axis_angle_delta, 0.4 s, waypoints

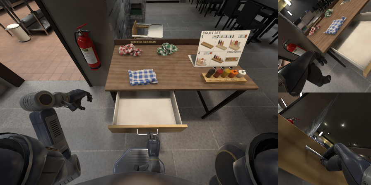R 274 -72 720, 84 -1 -54, 54 -1 84, 0, tips 16 46 123, 23 53 125, 6 48 124, -10 42 56, -22 42 51. L 389 305 942, 0 0 -100, -95 30 0, 41, tips 15 -19 124, 23 -74 125, 6 -75 125, -10 -40 66, -21 -39 59. Base. Head 0 54. Camera 108 0 1452, 58 0 -81, 0 -100 0

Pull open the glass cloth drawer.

right position: -1.9 0.3 0.5; rotation: 0.21 -0.80 0.56 0.4; thumb: 0.5 3.6 -2.3; index: -0.4 -1.9 -1.0; middle: -0.1 -1.7 -1.2; ring: 0.0 0.0 0.0; little: 0.0 0.0 0.0
left position: -0.1 0.0 0.0; rotation: -0.21 -0.98 0.02 0.1; gripper: 4.1; thumb: 0.0 0.0 0.0; index: 0.0 -0.1 0.0; middle: 0.0 0.0 0.0; ring: 0.0 0.0 0.0; little: 0.0 0.0 0.0
base: 0.0 0.0 0.0
